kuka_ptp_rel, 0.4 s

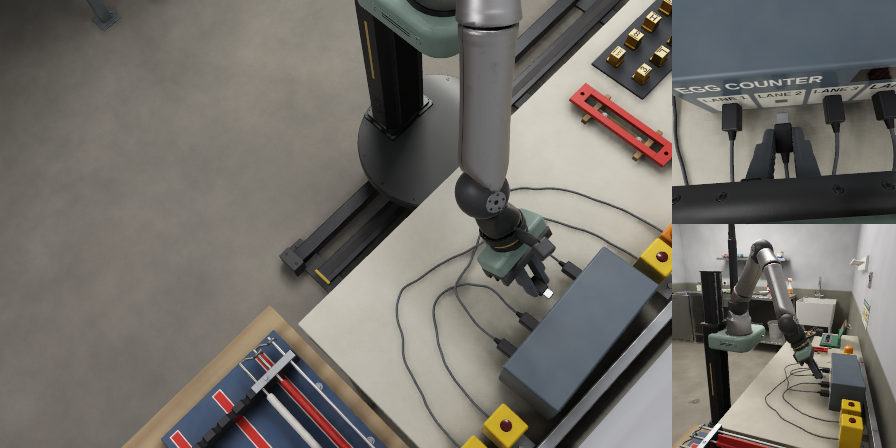R joints 36 39 -7 103 67 29 -102, 553 -331 44, 55 4 -84, 7 -100 0, 17. Torso joints 530. Camera 681 -697 1204, -35 17 -92, 68 72 -13

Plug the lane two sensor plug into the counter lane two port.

PTP_REL {A1 -0.71, A2 0.63, A3 -0.15, A4 -1.10, A5 -0.46, A6 -0.04, A7 1.21}
GRIP(0.0)
